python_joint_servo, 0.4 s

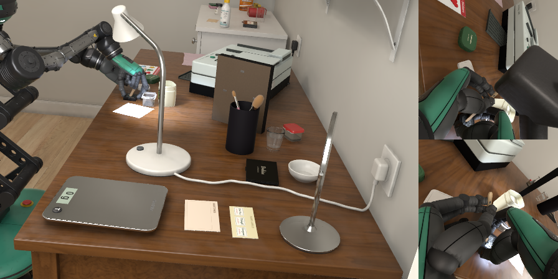R joints 46 2 -65 89 -1 -91 65, 484 91 15, 0 -4 -100, 100 -4 0, 37, tips 14 20 124, 24 72 125, 6 72 126, -10 43 56, -22 42 51. L joints -14 2 -13 121 -31 -34 145, 503 139 71, 87 -49 -5, -39 -74 55, 0, tips 15 -42 124, 23 -55 125, 6 -53 125, -11 -43 56, -22 -42 51. Torso joints 220. Base. Camera 737 -1382 529, 1 91 -41, 100 3 9
right.servo_j([0.800, 0.039, -1.129, 1.562, -0.009, -1.580, 1.138])
right.gripper.move(0.037)
right.move_thumb(0.014, 0.020, 0.124)
right.move_index(0.024, 0.072, 0.125)
right.move_middle(0.006, 0.072, 0.126)
right.move_ring(-0.010, 0.043, 0.056)
right.move_little(-0.022, 0.042, 0.051)
left.servo_j([-0.241, 0.029, -0.233, 2.109, -0.541, -0.591, 2.536])
left.gripper.move(0.000)
left.move_thumb(0.015, -0.042, 0.124)
left.move_index(0.023, -0.055, 0.125)
left.move_middle(0.006, -0.053, 0.125)
left.move_ring(-0.011, -0.043, 0.056)
left.move_little(-0.022, -0.042, 0.051)
torso.move(0.220)
base.move(0.000, 0.000, 0.000)

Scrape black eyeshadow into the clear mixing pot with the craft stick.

right.servo_j([0.801, 0.037, -1.128, 1.558, -0.006, -1.581, 1.136])
right.gripper.move(0.022)
right.move_thumb(0.017, 0.041, 0.119)
right.move_index(0.023, 0.062, 0.123)
right.move_middle(0.006, 0.062, 0.123)
right.move_ring(-0.011, 0.042, 0.056)
right.move_little(-0.022, 0.042, 0.050)
left.servo_j([-0.228, 0.049, -0.223, 2.103, -0.519, -0.594, 2.536])
left.move_thumb(0.013, -0.060, 0.117)
left.move_index(0.021, -0.044, 0.121)
left.move_middle(0.006, -0.047, 0.122)
